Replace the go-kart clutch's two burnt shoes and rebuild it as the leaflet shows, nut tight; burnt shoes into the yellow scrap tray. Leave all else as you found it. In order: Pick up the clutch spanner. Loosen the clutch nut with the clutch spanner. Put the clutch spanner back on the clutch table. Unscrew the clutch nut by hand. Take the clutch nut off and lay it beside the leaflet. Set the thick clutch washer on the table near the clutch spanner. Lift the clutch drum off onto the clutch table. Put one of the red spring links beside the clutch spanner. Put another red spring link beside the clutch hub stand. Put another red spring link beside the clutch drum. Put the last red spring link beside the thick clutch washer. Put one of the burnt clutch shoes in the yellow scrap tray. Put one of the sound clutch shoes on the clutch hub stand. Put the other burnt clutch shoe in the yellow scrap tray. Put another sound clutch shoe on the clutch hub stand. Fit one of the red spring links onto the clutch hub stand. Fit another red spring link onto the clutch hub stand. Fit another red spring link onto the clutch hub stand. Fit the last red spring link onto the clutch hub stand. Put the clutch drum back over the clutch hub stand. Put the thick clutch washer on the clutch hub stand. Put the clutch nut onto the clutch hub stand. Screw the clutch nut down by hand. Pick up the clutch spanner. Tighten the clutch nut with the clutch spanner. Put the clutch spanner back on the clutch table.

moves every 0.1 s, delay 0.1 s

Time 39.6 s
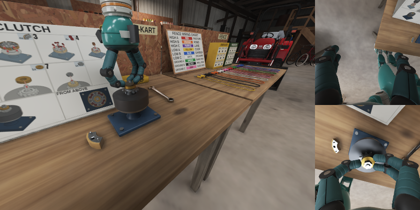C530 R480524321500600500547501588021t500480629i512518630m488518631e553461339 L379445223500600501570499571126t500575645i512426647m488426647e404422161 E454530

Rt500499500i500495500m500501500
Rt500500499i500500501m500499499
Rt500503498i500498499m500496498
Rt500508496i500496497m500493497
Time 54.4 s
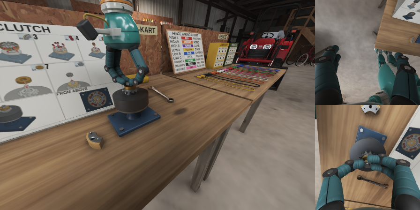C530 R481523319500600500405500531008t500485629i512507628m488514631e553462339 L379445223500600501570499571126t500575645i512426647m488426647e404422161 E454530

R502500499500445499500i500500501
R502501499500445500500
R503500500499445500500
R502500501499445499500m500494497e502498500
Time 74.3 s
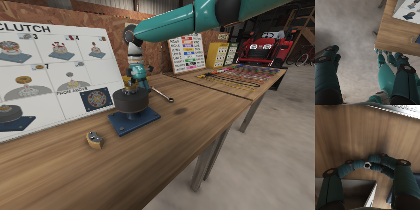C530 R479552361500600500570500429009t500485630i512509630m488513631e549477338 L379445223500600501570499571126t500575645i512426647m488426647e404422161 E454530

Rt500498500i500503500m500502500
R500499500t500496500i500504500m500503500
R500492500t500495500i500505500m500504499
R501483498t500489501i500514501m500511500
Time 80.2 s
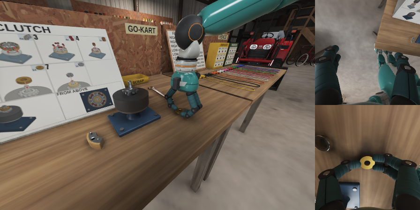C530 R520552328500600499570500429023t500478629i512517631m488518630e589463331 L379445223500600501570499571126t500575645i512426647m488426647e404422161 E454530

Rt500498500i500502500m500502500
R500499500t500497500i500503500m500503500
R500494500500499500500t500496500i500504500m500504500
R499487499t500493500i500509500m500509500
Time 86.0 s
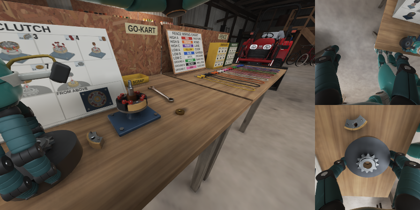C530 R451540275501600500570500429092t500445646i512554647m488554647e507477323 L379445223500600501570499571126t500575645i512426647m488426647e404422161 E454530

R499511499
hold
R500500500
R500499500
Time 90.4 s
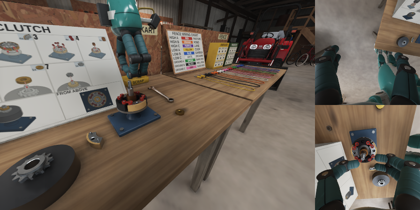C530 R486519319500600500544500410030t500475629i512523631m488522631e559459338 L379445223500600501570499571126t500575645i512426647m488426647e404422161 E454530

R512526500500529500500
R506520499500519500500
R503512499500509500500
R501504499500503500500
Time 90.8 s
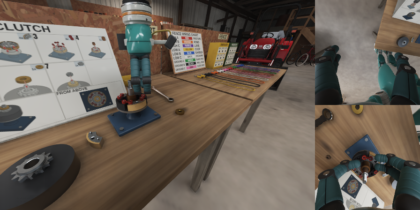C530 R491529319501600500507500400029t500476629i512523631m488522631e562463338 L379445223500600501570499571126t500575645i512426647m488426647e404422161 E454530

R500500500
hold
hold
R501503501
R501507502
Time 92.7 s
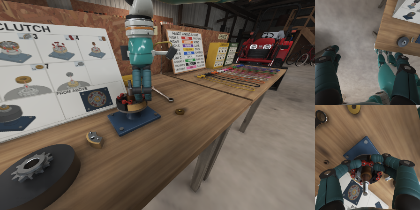C530 R491533319500600500506500400021t500479629i512515630m488519631e562464338 L379445223500600501570499571126t500575645i512426647m488426647e404422161 E454530

hold
Rt500505498i500498499m500495498
Ri500498499m500494498
Rt500506497i500498499
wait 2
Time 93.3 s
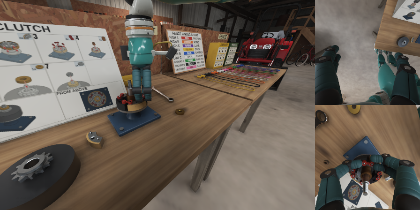C530 R491533319500600500506500400019t500481630i512513629m488520631e562464338 L379445223500600501570499571126t500575645i512426647m488426647e404422161 E454530

R500499500
R500497500
R500494500
R500491501t500504498m500493497
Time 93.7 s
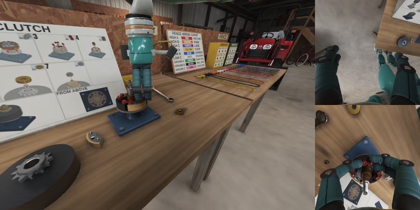C530 R491532319501600500506500400018t500481629i512513629m488520632e563464338 L379445223500600501570499571126t500575645i512426647m488426647e404422161 E454530

R501489503t500502499i500501501m500494497
R504490507500499500500i500502501
R511495516500496500500
R518502526500492500500m500495498
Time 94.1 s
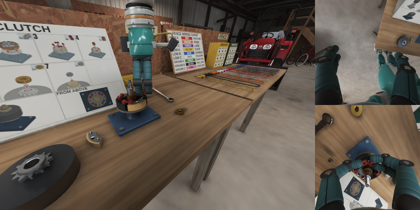C530 R492528322500600500508500400019t500481630i512514630m488520631e566461338 L379445223500600501570499571126t500575645i512426647m488426647e404422161 E454530

R521512533500488500500
R519521536500485500500
R514530533500484500500
R509535528500486500500t500503499i500499500
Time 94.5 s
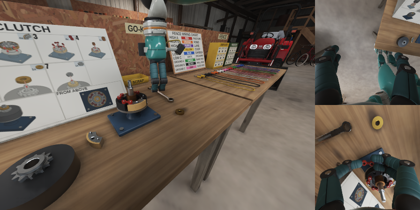C530 R500534336500600500526500404019t500481630i512514630m488520631e574463336 L379445223500600501570499571126t500575645i512426647m488426647e404422161 E454530

R505534519501489500500t500504498m500494497e498511501
R501528511501493501500
R500522505
R500516501500499500500t500503499i500501500m500495498
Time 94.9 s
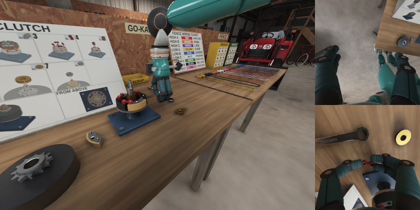C530 R502548344500600500540500408019t500481630i512513630m488520631e574468337 L379445223500600501570499571126t500575645i512426647m488426647e404422161 E454530

R500508499
hold
hold
Rt500502499m500497499
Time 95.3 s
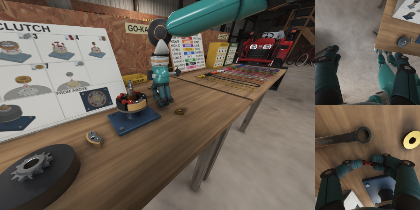C530 R502551343500600500540500408019t500480630i512514630m488519631e573469337 L379445223500600501570499571126t500575645i512426647m488426647e404422161 E454530

R500499500t500501500m500499500
R500491500t500499500i500501500m500501500
R500482499500502500500t500498500i500502500m500502500
R501471492501513500500t500496500i500504500m500504500
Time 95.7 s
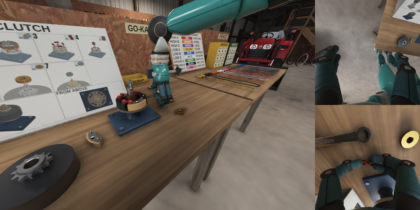C530 R502547343500600500539500408021t500480630i512515630m488520631e574467337 L379445223500600501570499571126t500575645i512426647m488426647e404422161 E454530

R502464484500526500500i500507501m500503500
R499462474500537500500
R494464465500545500500t500499499
R487469462500548500500e487489502
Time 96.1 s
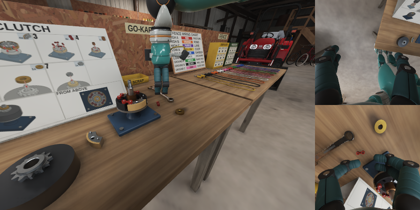C530 R501531332500600501488501401028t500476630i512521631m488523631e576460336 L379445223500600501570499571126t500575645i512426647m488426647e404422161 E454530

R481475462499548500500e477492504
R476483465499548500500
R472490468499548500500
R469499473500549500500
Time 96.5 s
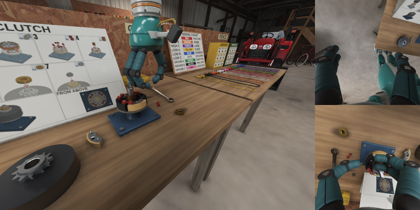C530 R492523317500600500425500434029t500476629i512522631m488523631e563459338 L379445223500600501570500571126t500575645i512426647m488426647e404422161 E454530

R468508480500547500500
R475514488500540500500
R484516494500531500500e482508500
R493511498500518501500
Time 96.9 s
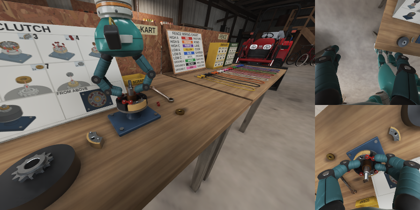C530 R481528310501600500401501488029t500476629i512522631m488523631e550464339 L379445223500600501570500571126t500575645i512426647m488426647e404422161 E454530

R498504500
hold
R500500500500500500500
hold
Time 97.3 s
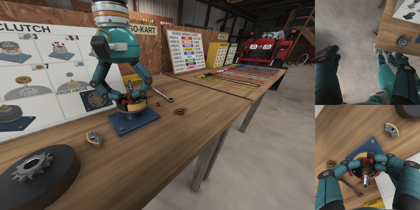C530 R480529310500600500400500493029t500476629i512522631m488523631e549465339 L379445223500600501570499571126t500575645i512426647m488426647e404422161 E454530

hold
R501501500500498500500
R501503500500496500500
R501505500500495500500
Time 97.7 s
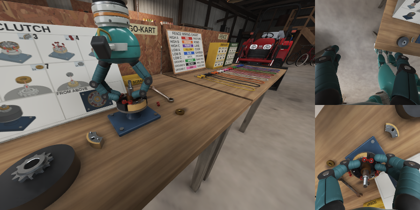C530 R480530310500600500400500490029t500476629i512522631m488523631e549465339 L379445223500600501570499571126t500575645i512426647m488426647e404422161 E454530

R500505499500495500500
R500506499500496500500
R500507500
R500506500
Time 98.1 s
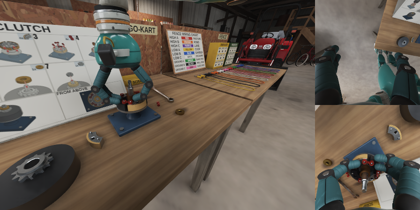C530 R480532310500600500401501485029t500476629i512522631m488523631e549466339 L379445223500600501570499571126t500575645i512426647m488426647e404422161 E454530

hold
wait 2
Rt500506500i500495500m500494499
hold
Rt500505500i500495500
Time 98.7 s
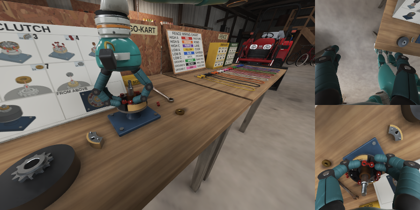C530 R480533310500600500401500485024t500479630i512520631m488520631e549467339 L379445223500600501570499571126t500575645i512426647m488426647e404422161 E454530

Rt500498500i500495500m500500499
Rt500499499i500500499m500499499
Rt500501498i500499499m500497499
hold
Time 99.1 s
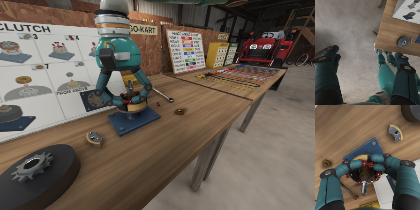C530 R480533310500600500401500485021t500479629i512516630m488520630e549467339 L379445223500600501570499571126t500575645i512426647m488426647e404422161 E454530

Rt500503499i500498499m500496499
hold
Ri500499500
Ri500499500
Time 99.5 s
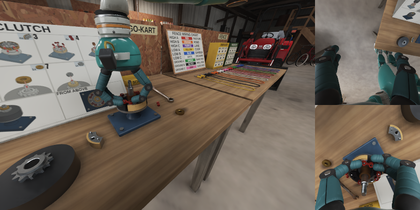C530 R480533310500600500401500485019t500480629i512514629m488519630e549467339 L379445223500600501570499571126t500575645i512426647m488426647e404422161 E454530

R500500500t500502500i500500501
R500499500
R500496500
R500492500m500497500
R500490498500498500500
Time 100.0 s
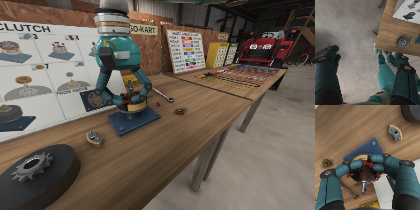C530 R480532310500600500401501485019t500480629i512515630m488518630e549466339 L379445223500600501570499571126t500575645i512426647m488426647e404422161 E454530

R500490493500492500500
R500494484500484500500
R499505471499475500500t500503499i500499500m500496499
R498518463499469500500
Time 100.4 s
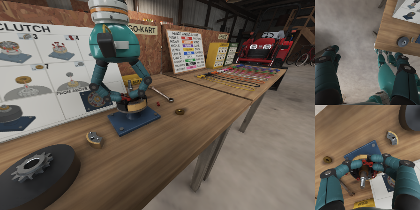C530 R480529305500600500405500468019t500480629i512514630m488518631e546466338 L379445223500600501570499571126t500575645i512426647m488426647e404422161 E454530

R499530463500468500500
R500536470500472500500
R501537481500480500500e488520496
R502531491500488500500
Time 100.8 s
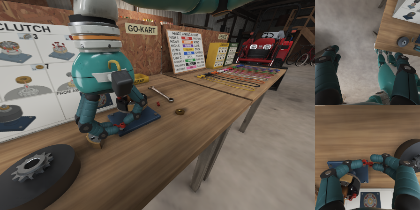C530 R480542291501600500428500431018t500481630i512514630m488518632e538475337 L379445223500600501570499571126t500575645i512426647m488426647e404422161 E454530

R501523497500494500500i500499500m500495498
R500515500m500496498
R500507500
Rm500496498
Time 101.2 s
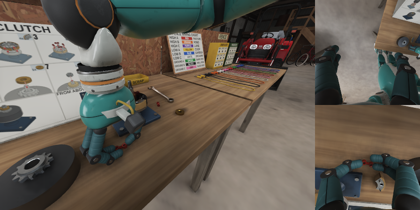C530 R480551289501600500434500425018t500481630i512513630m488518631e537479336 L379445223500600501570499571126t500575645i512426647m488426647e404422161 E454530

hold
Rt500504498i500499499m500496498
Rt500502499m500497499
Rt500501500i500501500m500499500
R500498500500501500500t500499500m500501500
R500491501500504500500t500497500i500503501m500503500
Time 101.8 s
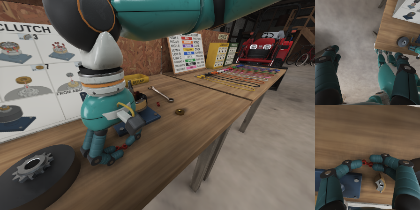C530 R481551289500600500434500425018t500480630i512513630m488518631e537479336 L379445223500600501570499571126t500575645i512426647m488426647e404422161 E454530

R498483503500511500500t500495500i500505500m500504500
R495476507500524500500i500508501m500504500
R491473513500536500500t500498500i500507501
R488471520500544500500
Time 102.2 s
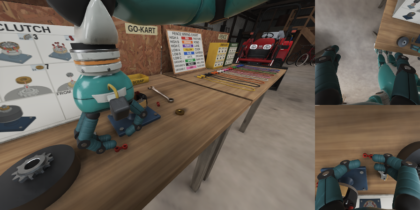C530 R478541292500600500412500452028t500476630i512520630m488522631e538475337 L379445223500600501570499571126t500575645i512426647m488426647e404422161 E454530

R487471524500548500500e504483502
R488474527500548500500t500501500e505483502
R489478530500548500500i500501500
R492485530500548500500
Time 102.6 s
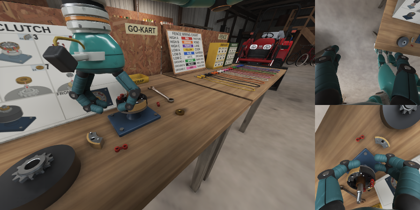C530 R473530304500600499403500522029t500476630i512522631m488523631e540468337 L379445223500600501570499571126t500575645i512426647m488426647e404422161 E454530

R493488530501548501500
R495492528501548501500
R497497525500548500500
R500502521500547500500e506498501
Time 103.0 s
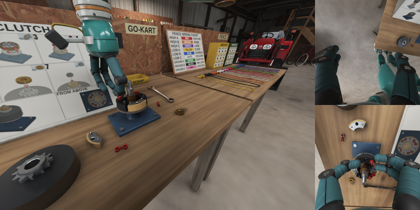C530 R471527316500600499443500582029t500477630i512522631m488523631e543467338 L379445223500600501570499571126t500575645i512426647m488426647e404422161 E454530

R502506516501543500500e505498501
R502507509501534500500
R501507504500523500500
R500504502500511500500
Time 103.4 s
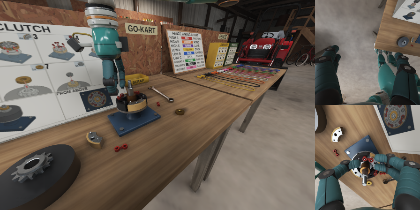C530 R471529321500600500491500600029t500477630i512522631m488523631e544467338 L379445223500600501570499571126t500575645i512426647m488426647e404422161 E454530

hold
hold
R500504499501500500500
R500508499
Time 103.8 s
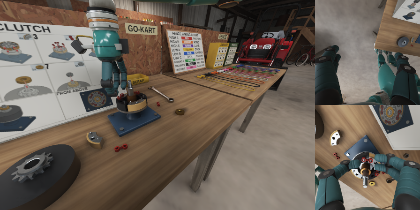C530 R471530321500600500494500600029t500477630i512522631m488523631e544468338 L379445223500600501570499571126t500575645i512426647m488426647e404422161 E454530

R500510499
R500508499
R500505500
hold
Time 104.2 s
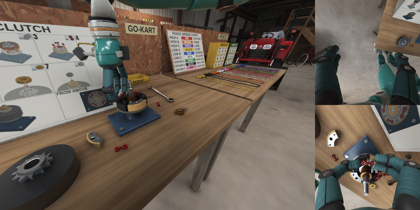C530 R471533321500600501494499600029t500477630i512522631m488523631e544469338 L379445223500600501570499571126t500575645i512426647m488426647e404422161 E454530

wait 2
Rt500505500i500495500m500495500
hold
Ri500495500m500495500
Rt500498500i500495500m500501500
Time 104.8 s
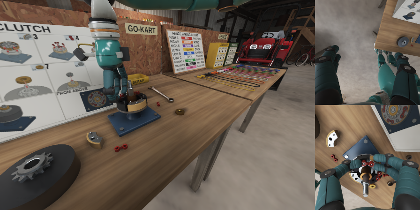C530 R471533321500600501494499600022t500480630i512519631m488520631e544469338 L379445223500600501570499571126t500575645i512426647m488426647e404422161 E454530

Rt500499499i500499499m500499499
Rt500502498i500499499m500497499
Rt500504497i500498498m500495498
Rt500505498m500495498
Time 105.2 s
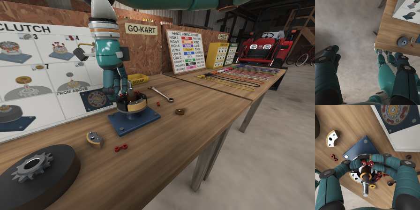C530 R471533321500600501494499600021t500479629i512516630m488519631e544469338 L379445223500600501570499571126t500575645i512426647m488426647e404422161 E454530

Ri500497499m500494498
hold
Rt500505498
Ri500499500m500493498
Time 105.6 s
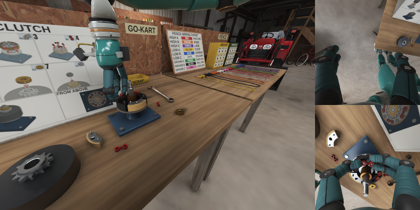C530 R471533321500600501494499600019t500480629i512513629m488520631e544469338 L379445223500600501570499571126t500575645i512426647m488426647e404422161 E454530

hold
R500500500
R500499500
R500496500
R500492500
R497490499500501500500t500505498i500499500m500492496
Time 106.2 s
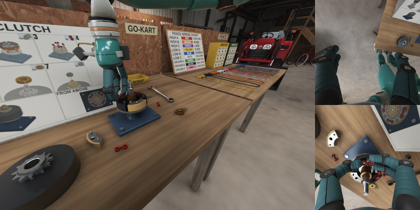C530 R471532321500600501494499600018t500480629i512512629m488520632e544468338 L379445223500600501570499571126t500575645i512426647m488426647e404422161 E454530

R493491498500503500500
R484496495500506500500
R473502489500509500500
R465510482500511500500
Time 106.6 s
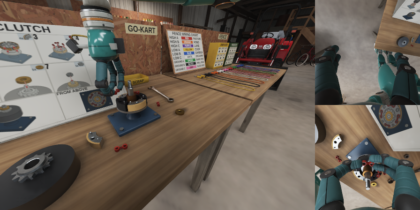C530 R466529319500600501501499600018t500480629i512512629m488520632e537469337 L379445223500600501570500571126t500575645i512426647m488426647e404422161 E454530

R463517477500512500500
R465523474500512500500e462513486
R468528473500511501500e465515484
R475530478500509501500
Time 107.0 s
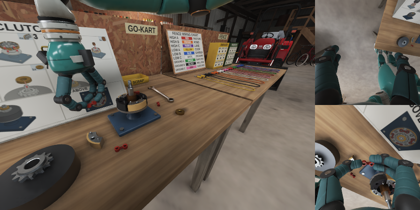C530 R451538309501600500518500598018t500480629i512511629m488520632e520475331 L379445223500600501570500571126t500575645i512426647m488426647e404422161 E454530

R483529484500508501500
R491524491500505501500
R496518496500502500500
R500512499
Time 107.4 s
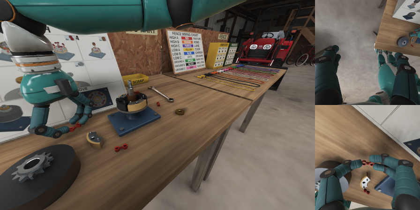C530 R444549303500600500528500596018t500480629i512511629m488520632e514482326 L379445223500600501570500571126t500575645i512426647m488426647e404422161 E454530

R500505500500500501500
hold
hold
hold
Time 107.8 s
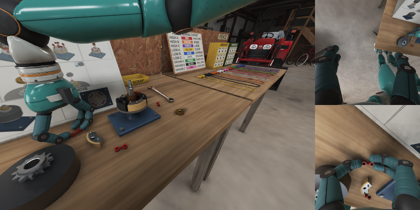C530 R444551302500600500528500596018t500480629i512511629m488520632e514482326 L379445223500600501570499571126t500575645i512426647m488426647e404422161 E454530

Rt500503499m500495498
R500499500t500500499m500499500
R501493501500497500500t500498500i500502500m500502500
R502486502500493500500t500497500i500503500m500503500
R507478509500481500500t500495500i500508500m500505499
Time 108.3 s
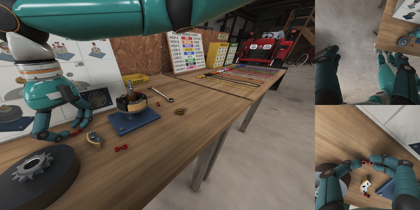C530 R444548303500600500523500597021t500479629i512513629m488521632e515481327 L379445223500600501570499571126t500575645i512426647m488426647e404422161 E454530

R514472516500470499500t500497500i500508501m500502499
R520467521500464499500i500507501e521475514
R524464523500461499500i500504501
R526464524500459499500
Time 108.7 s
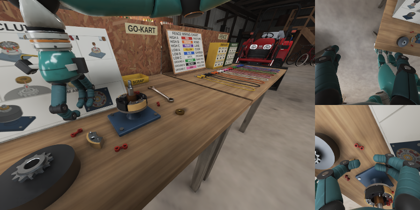C530 R452534311500600500472500596029t500476629i512521630m488523631e524471333 L379445223500600501570499571126t500575645i512426647m488426647e404422161 E454530

R528465524499458500500i500501501
R532468524499457499500i500501501
R534472523500457499500
R535481521500459499500
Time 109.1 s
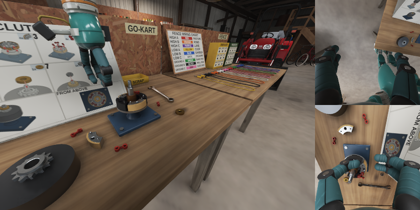C530 R466520322500600500420500559030t500476629i512522631m488523631e540463337 L379445223500600501570499571126t500575645i512426647m488426647e404422161 E454530

R535494519500465499500
R532510515500480500500e534498502
R527522511500493500500
R518527507
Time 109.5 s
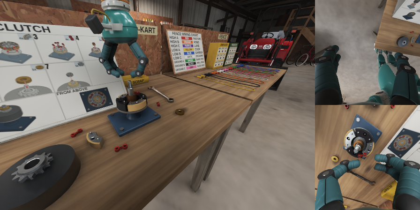C530 R480523329499600501405499530030t500476629i512522631m488523631e555462338 L379445223500600501570499571126t500575645i512426647m488426647e404422161 E454530

R510525504
R503514502
hold
R500500499
